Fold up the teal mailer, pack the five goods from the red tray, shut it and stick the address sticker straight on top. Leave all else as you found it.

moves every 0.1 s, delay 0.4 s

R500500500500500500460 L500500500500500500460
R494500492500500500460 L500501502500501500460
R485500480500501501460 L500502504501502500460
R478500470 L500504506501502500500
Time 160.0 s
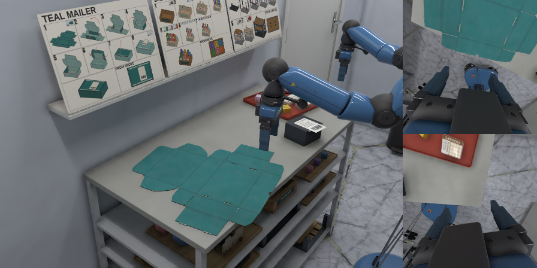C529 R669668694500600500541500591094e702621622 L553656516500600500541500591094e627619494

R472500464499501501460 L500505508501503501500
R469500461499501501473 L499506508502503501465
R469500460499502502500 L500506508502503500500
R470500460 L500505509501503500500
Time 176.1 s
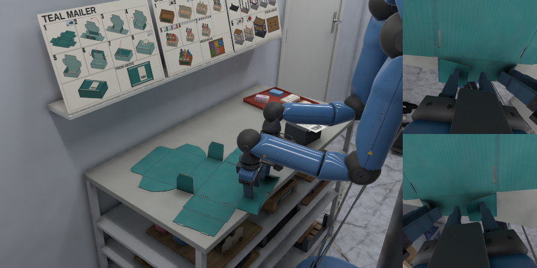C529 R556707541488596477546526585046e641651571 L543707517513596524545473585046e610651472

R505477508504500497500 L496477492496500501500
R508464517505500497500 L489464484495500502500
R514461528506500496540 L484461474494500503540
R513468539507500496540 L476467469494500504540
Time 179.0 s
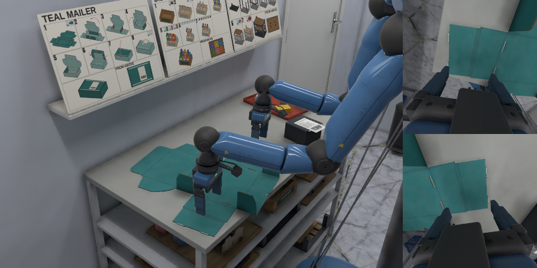C529 R557698587497600493544507590094e636651575 L505698490504600506550493586094e582645475

R501511499 L501511500
R501510499 L502509500
R501506499 L501506500
R499503499 L500503501
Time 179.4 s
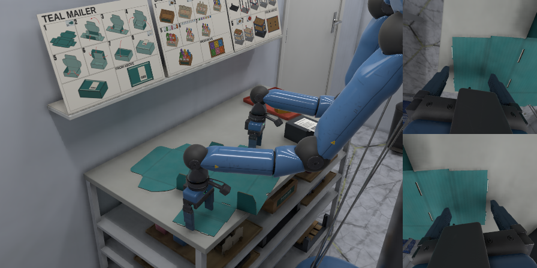C529 R555710591498600493536507593094e634650576 L499710487504600506557493582094e576642475

R497503495 L503503505
R495502491 L505503509
R495499491 L504500508
R497497495499500502500 L502497505502500500500
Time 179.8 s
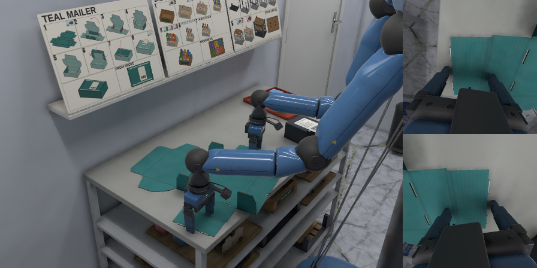C529 R555713591497600494536506593094e634650576 L500713487503600505558494581094e576642475

R497493495501500509500 L503494505506500505500
R497489494503501514500 L504491506509499509500
R494484492502507510500 L505485510508493507500
R490480490499512504500 L505481515504487502500
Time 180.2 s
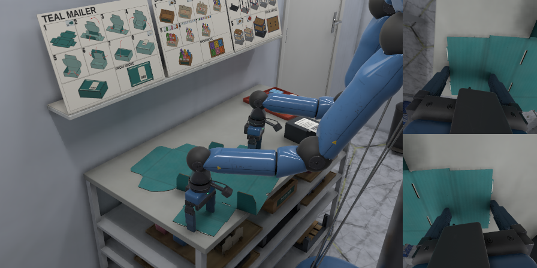C529 R554713590498600495537505593094e633650576 L500713489502600504557495582094e577642475

R487478486497508500500 L507481518501492497500
R488479482496501498500 L510483520500500494500
R487482478495498497500 L512486522500502493500
R487487477494498495500 L512489523500501493500
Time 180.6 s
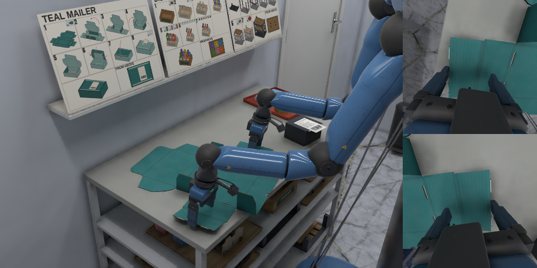C529 R553707589486599502544505590094e640651574 L500707491490599511550495587094e584646474

R487491476495499495500 L512491523499501493500
R487495475496499495500 L513495524498501493500
R487499476 L513500524
R487503477498500499500 L513505524
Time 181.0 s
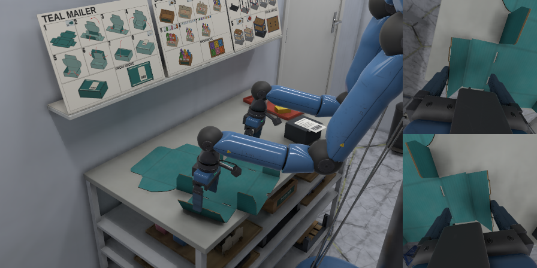C529 R548699582491600499547505588094e634650574 L504699498496600508547495588094e584646476

R489509478 L512510522
R490513481 L511513519
R492517484 L509516515
R493518487 L507519512
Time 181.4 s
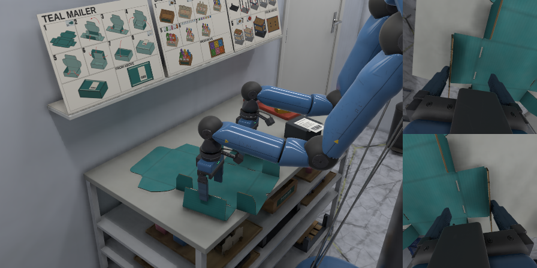C529 R543697571497600495547506588094e624648573 L509697509503600505547494588094e583645480

R495519491 L505520509
R497518494 L503518507
R498511497 L501510504
R500501500 L500500500
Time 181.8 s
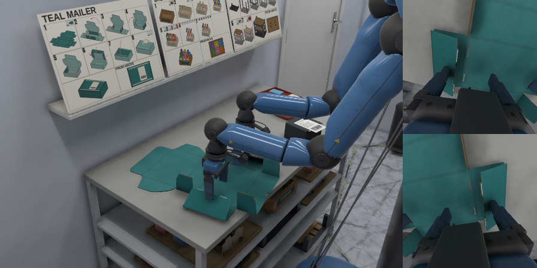C529 R538704563497600494547506588094e620647571 L513704516503600505547494588094e585645482

R503485506 L497485493
R508472514 L493473486
R513474524 L487474477
R517484530 L484483470501500499500
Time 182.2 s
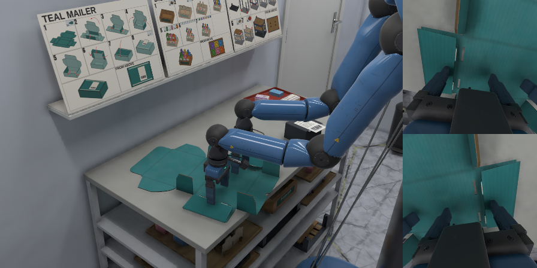C529 R537709561497600494547506588094e619646570 L515710519503600506547494588094e586645483

R516505528497500502500 L485504471504500498500
R511524522495500503500 L488524478505500497500
R506529511499500500500 L494529489500500499500
R500525501504500498500 L499524499495500503500
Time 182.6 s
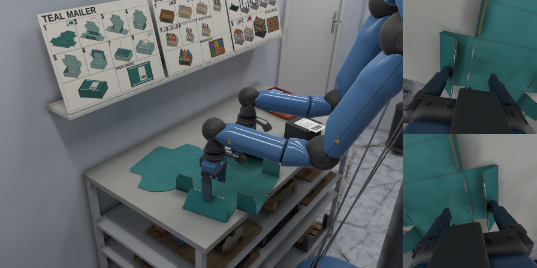C529 R541700569497600494547507588094e622648572 L510700511503600506547493588094e585645481

R499518498505500498500 L502518503
R500511499 L502511502
R500505499 L501505501
L500504501500500500500
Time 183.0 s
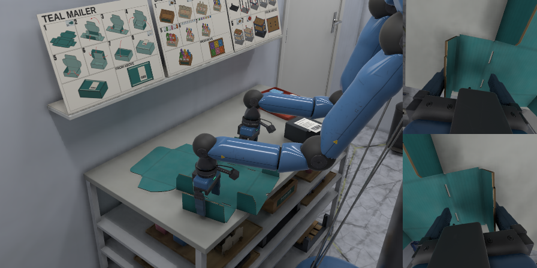C529 R545709576495599491547510588094e628649575 L506709503505599509547490588094e580644478

hold
hold
R498502496 L502502503
R496501492 L503501505
